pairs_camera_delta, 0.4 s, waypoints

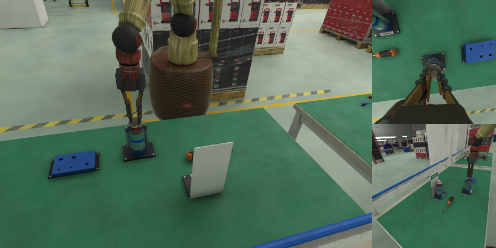R -187 -29 856, -5 80 60, -99 5 -15, 15. Base. Camera 677, 4 -80 -60

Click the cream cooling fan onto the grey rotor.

position x=+1 y=+12 z=+11 rotation rx=+0.6 ry=+0.1 rz=-0.3 grip=-7 | base forward=+0 left=+0 turn_left=+0.0
